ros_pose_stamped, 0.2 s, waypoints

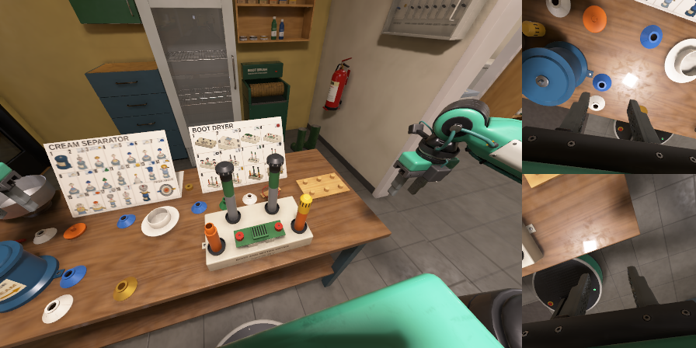R 353 -498 252, 1 0 -100, -17 -98 0, 50. L 545 502 260, -1 -1 -100, 10 -99 0, 52. Base. Head -15 42. Camera 134 -22 616, 72 -19 -67, -26 -97 0
right_pose: {position: {x: 0.3529, y: -0.4979, z: 0.2518}, orientation: {x: 0.996, y: -0.087, z: 0.004, w: 0.002}}
right_gripper: {position: 0.0504}
left_pose: {position: {x: 0.5449, y: 0.5020, z: 0.2595}, orientation: {x: 0.999, y: 0.052, z: -0.007, w: 0.003}}
left_gripper: {position: 0.0519}
base: {forward: 0.0000, left: 0.0000, turn_left: 0.000}
head: {pan: -0.262, tilt: 0.733}

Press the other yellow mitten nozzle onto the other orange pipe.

right_pose: {position: {x: 0.3529, y: -0.4980, z: 0.2517}, orientation: {x: 0.996, y: -0.087, z: 0.004, w: 0.002}}
left_pose: {position: {x: 0.5570, y: 0.5631, z: 0.2416}, orientation: {x: 0.998, y: 0.069, z: -0.002, w: 0.000}}
base: {forward: 0.0000, left: -0.0002, turn_left: 0.000}
